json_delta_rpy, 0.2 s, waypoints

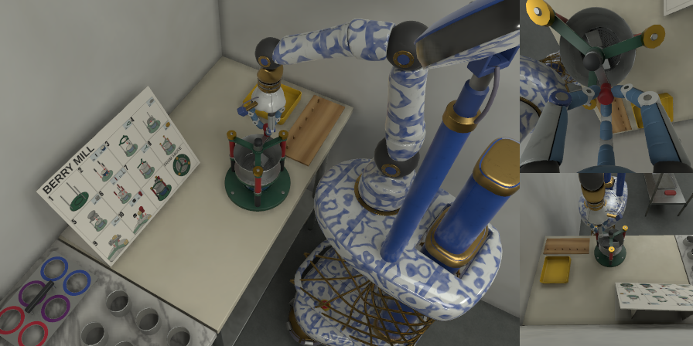R 396 115 215, -2 4 -100, 79 -61 -4, 18, tips 0 -18 146, 15 8 146, -14 8 146. Base. Camera -158 788 1222, 38 -44 -82, -75 -66 1

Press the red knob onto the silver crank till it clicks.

{"arm": {"position": {"x": -0.2, "y": -1.1, "z": -5.2}, "rotation": {"roll": 1.1, "pitch": 0.3, "yaw": 0.0}, "grip": 0.02, "thumb": {"thumb_x": 0.0, "thumb_y": 15.3, "thumb_z": -7.5}, "index": {"index_x": -19.1, "index_y": -10.5, "index_z": -11.4}, "middle": {"middle_x": 18.4, "middle_y": -12.5, "middle_z": -12.0}}, "base": {"forward": 0.0, "left": -0.1, "turn_left": 0.0}}
